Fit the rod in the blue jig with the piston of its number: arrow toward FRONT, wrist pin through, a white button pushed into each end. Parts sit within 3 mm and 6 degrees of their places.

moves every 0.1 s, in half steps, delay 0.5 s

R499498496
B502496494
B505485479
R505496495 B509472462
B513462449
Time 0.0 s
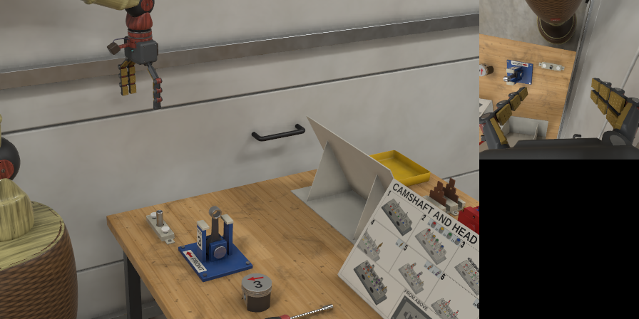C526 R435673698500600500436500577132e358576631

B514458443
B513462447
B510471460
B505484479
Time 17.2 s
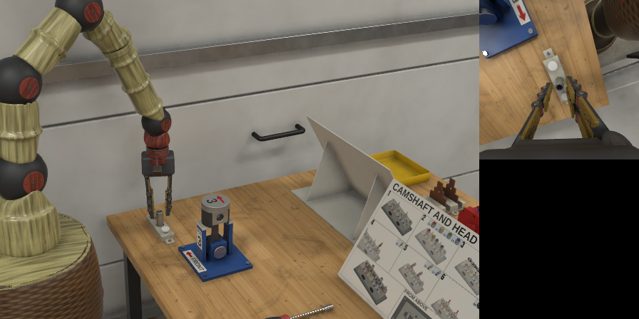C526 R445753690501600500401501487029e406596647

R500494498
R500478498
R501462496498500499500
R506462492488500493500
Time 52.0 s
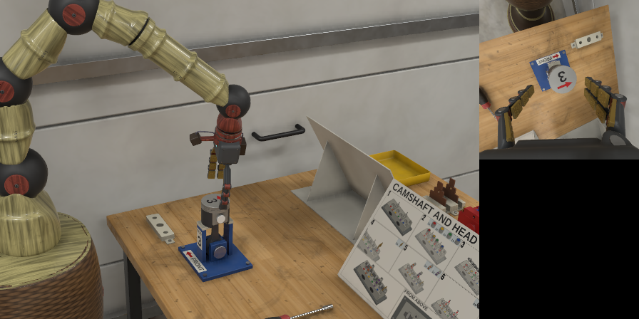C526 R489714648491598517477481595110e409588618

R495498503495492497500
R498498499498496499500
hold
hold
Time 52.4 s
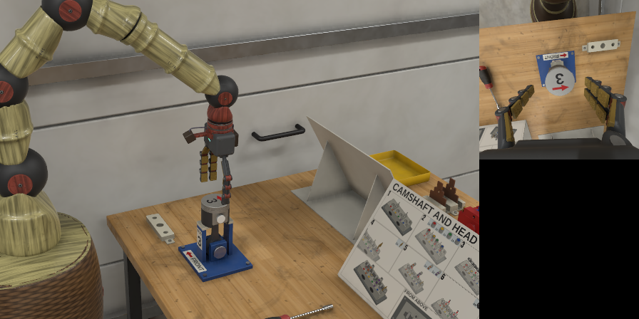C526 R488715652499600503457497590110e406588621

R498496499
hold
hold
R497498495
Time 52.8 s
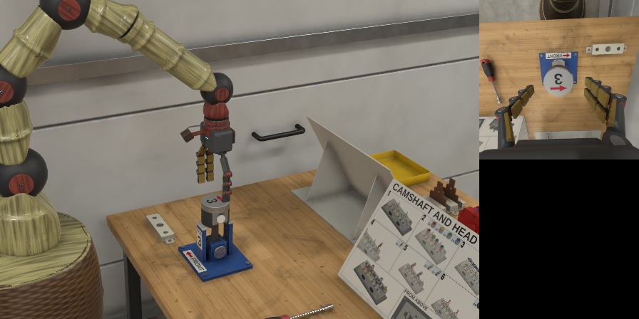C526 R487715653500600500454500589111e405588622

hold
R499496496
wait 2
R500518498
R500540498502500500500
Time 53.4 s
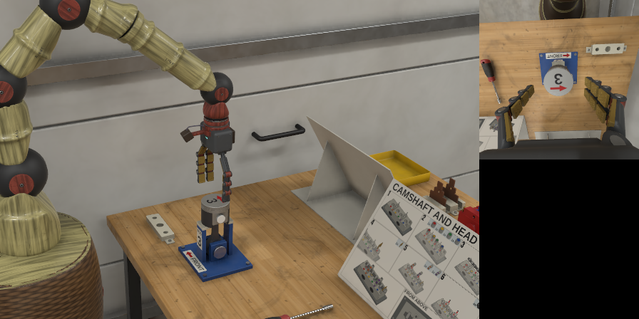C526 R487715652500600500454500589111e405587622

R500554498
R502554500
R498548499
R498534499
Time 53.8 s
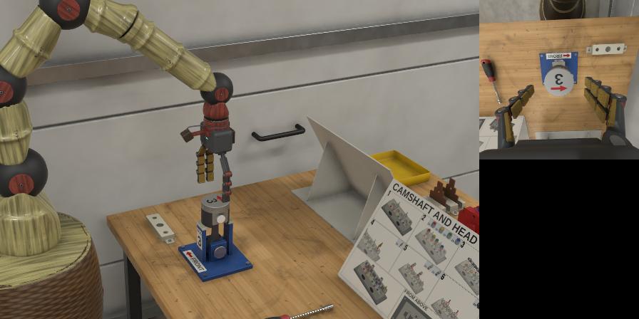C526 R487716652500600500454500589111e405588622

R497514497
R497502497
hold
hold
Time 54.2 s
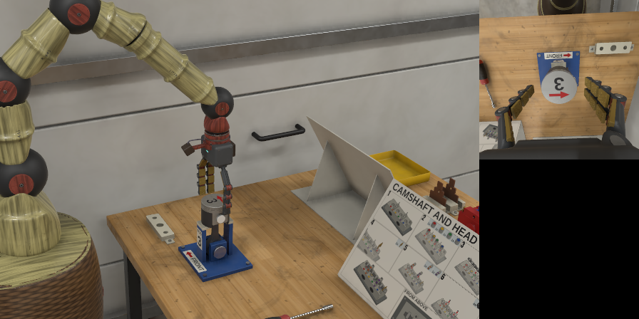C526 R488728653500600501454500589110e412592624

hold
hold
R500498498
hold
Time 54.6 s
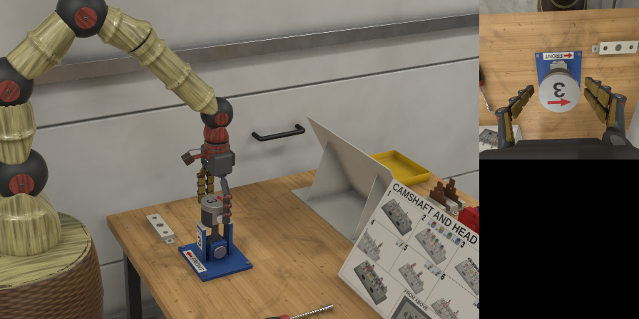C526 R487731652500600501454500589111e412592624

R500498498
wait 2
R498496499500500500460
R498496499500500500460
R500496498500500500460
R500498498
R500498498500500500460
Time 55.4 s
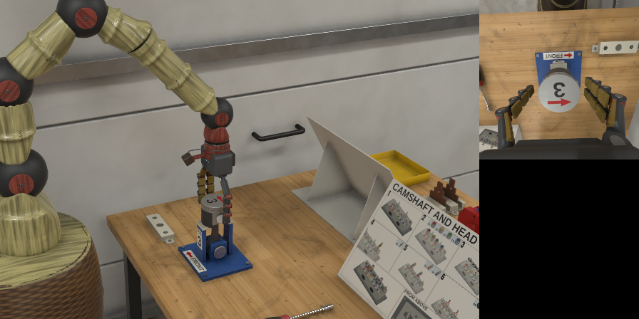C526 R488731653500600501454500589111e413593625

hold
hold
hold
hold
hold
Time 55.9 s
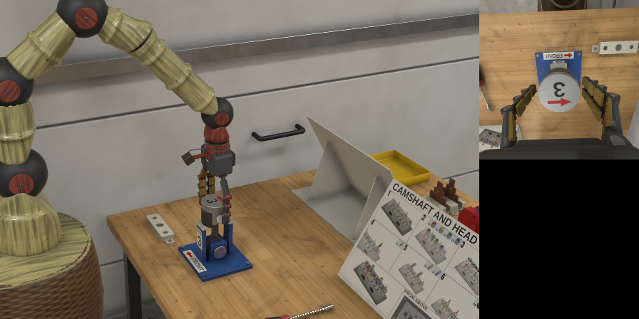C526 R488731653500600500454500589093e413593625

hold
hold
R497498497500500500522
hold
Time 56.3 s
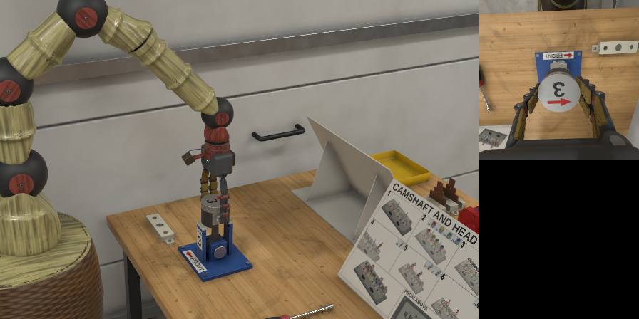C526 R488731653500600500454500589074e413593625

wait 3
R500496498
hold
hold
R500488498
R500472498
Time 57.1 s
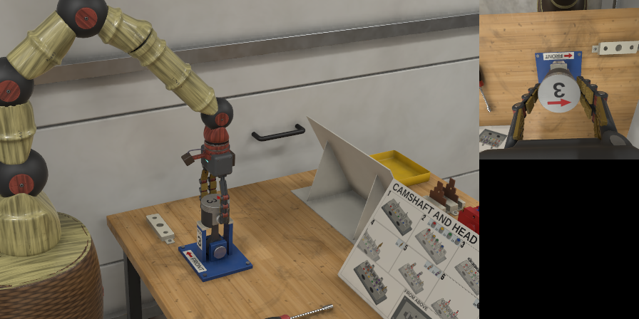C526 R488731652500600500454500589091e413593625

R498452499
R498432499
R500422498
R500428498
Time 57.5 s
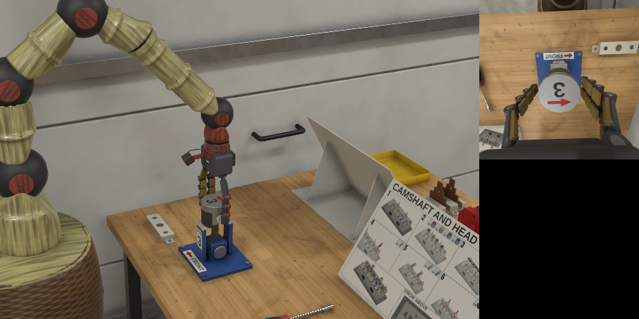C526 R488730652500600500454500589096e412592624

R500442500
R500460500
R500476498
R500488498
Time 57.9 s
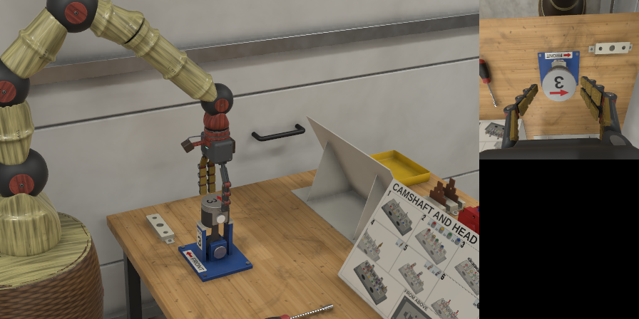C526 R488715652501600501454500589096e406588622

hold
hold
hold
hold
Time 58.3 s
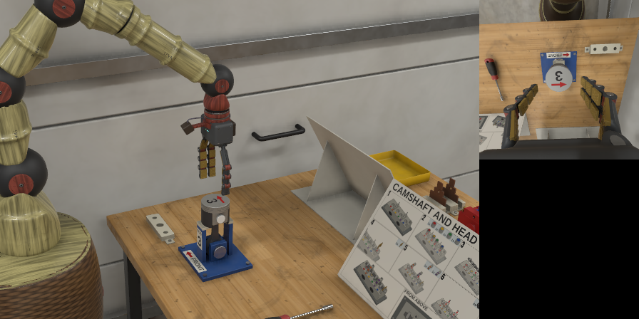C526 R488708653500600500454500589096e402586621

hold
hold
hold
hold
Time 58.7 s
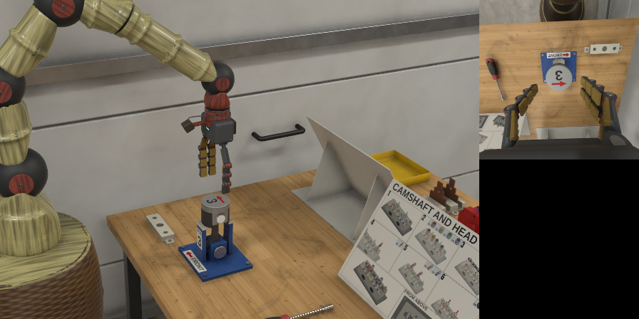C526 R488708653500600500454500589096e402586621

hold
hold
hold
hold
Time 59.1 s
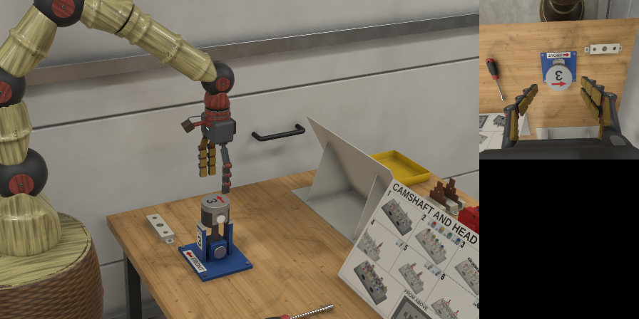C526 R488708653500600500454500589096e402586621

done
